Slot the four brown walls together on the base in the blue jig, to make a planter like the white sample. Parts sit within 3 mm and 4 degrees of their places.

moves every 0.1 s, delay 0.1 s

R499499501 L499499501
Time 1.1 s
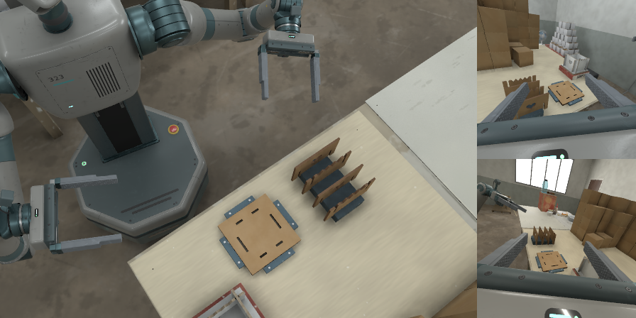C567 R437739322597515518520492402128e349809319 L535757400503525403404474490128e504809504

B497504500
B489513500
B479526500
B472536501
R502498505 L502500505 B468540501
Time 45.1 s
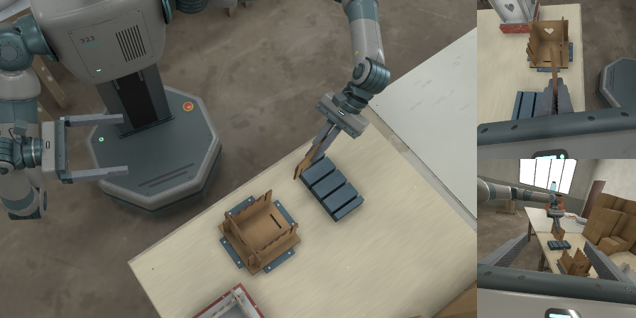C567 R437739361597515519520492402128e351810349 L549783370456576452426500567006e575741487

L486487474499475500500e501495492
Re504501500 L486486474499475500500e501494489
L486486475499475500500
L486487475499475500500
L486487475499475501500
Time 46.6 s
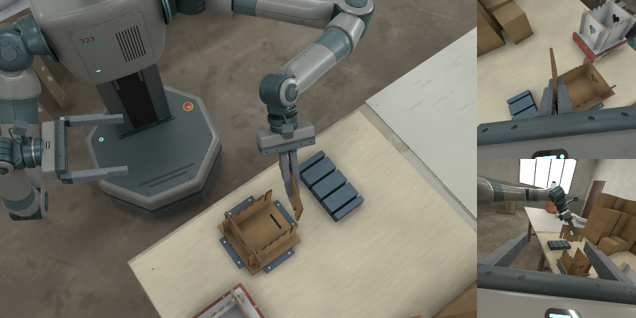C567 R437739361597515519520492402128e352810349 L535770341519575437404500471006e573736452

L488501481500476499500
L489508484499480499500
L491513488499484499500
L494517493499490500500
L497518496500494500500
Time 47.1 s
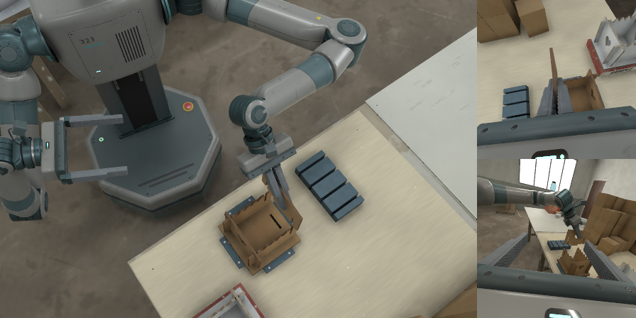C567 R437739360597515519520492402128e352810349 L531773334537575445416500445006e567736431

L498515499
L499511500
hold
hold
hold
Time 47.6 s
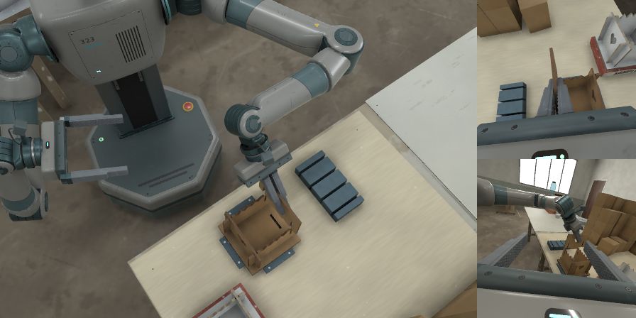C567 R437739361597515519520492402128e352810349 L531778333538575446418500442006e565739428

hold
L499499501
hold
L499501501
L500505501
L501510501
L501514501
L501517502
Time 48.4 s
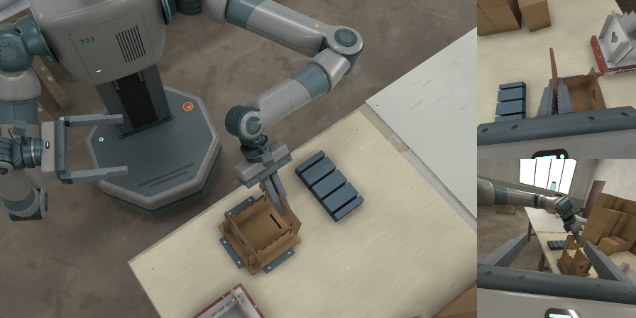C567 R437739361597515519520492402128e352810349 L531780333538575446418500442006e565741428

L500518502e500509502
L500520501e500510502
L499525501e499512501
L499530501e499516502
L499532500e499518502
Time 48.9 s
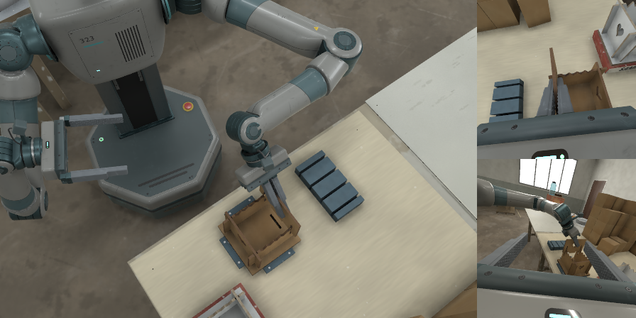C567 R437739361597515519520492402128e352810349 L532788334539575446419500442006e565744429

L500532500e499517502
L500532501
L500531501
L500531501500500500500
L500529500
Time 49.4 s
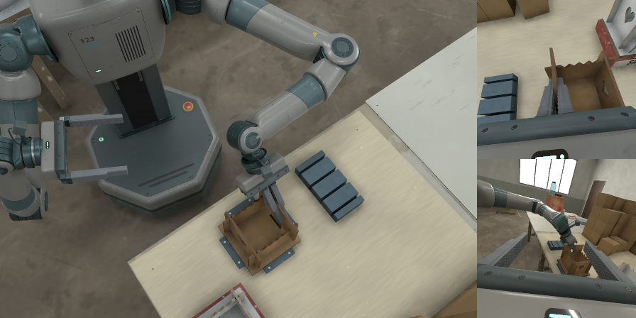C567 R437739361597515519520492402128e352810349 L532800333539575446418500442006e565750430

L499524501
L499519501
L499515501
L499511501
hold
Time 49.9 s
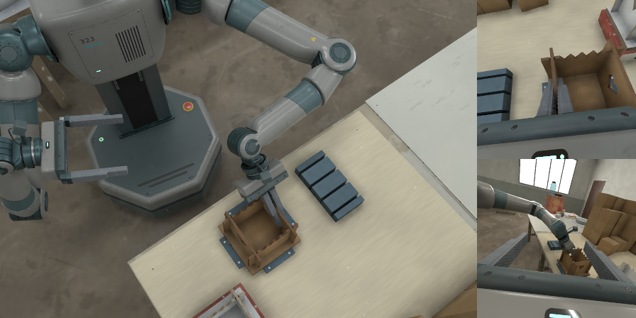C567 R437739361597515519520492402128e352810349 L532808333539575446419500442006e564755431

hold
hold
L499502501
L499500501500500500524
L499499501
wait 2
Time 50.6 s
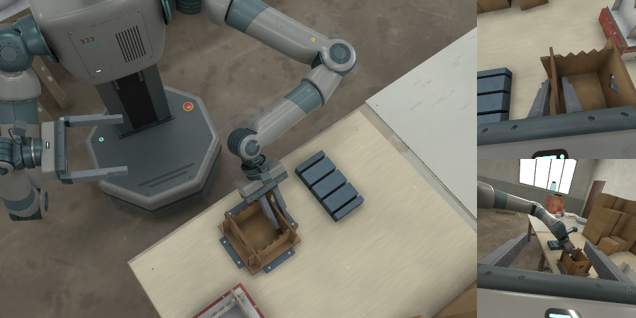C567 R437739360597515519520492402128e352810349 L532809333539575446419500442030e564756431

L499497501
L499494502
L498489503
L496480506e502488499
L493470510e502483498
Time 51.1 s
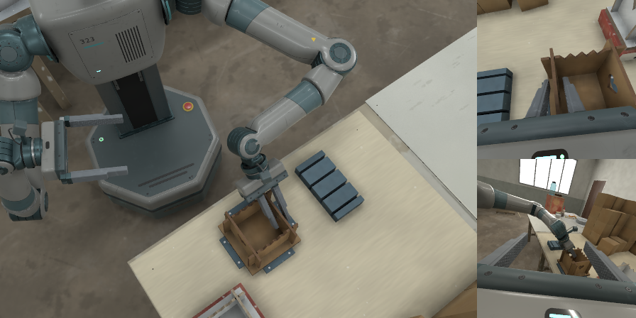C567 R437739361597515519520492402128e352810349 L532807334539575446419500442030e564755431

L490461514e503478498
L486456519
L483454524
L481455528
L479461530
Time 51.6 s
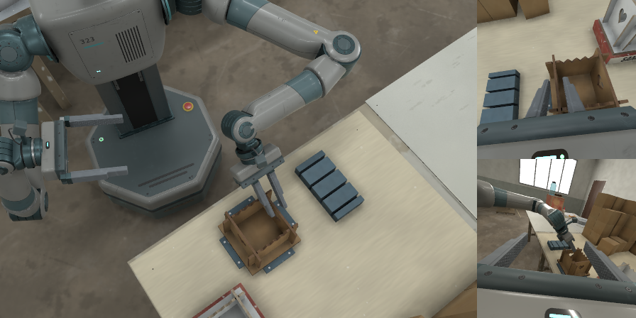C567 R437739361597515519520492402128e352810349 L527793339538575446419500442030e566748431

L480466530
L483474525
L488482518
L492490511
hold
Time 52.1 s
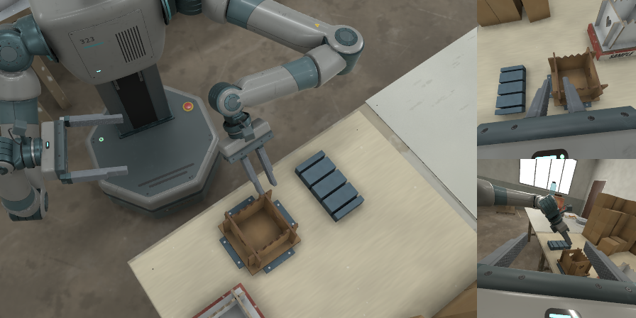C567 R437739361597515519520492402128e352810349 L520780350538575446419500442030e566741430

hold
L499498501
hold
hold
hold
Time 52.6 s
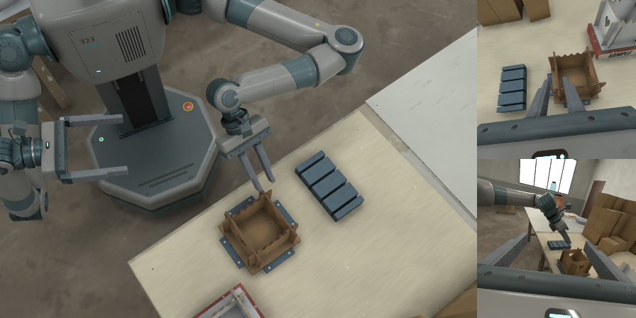C567 R437739361597515519520492402128e352810349 L519779351539575446419500442030e566741429

hold
hold
hold
hold
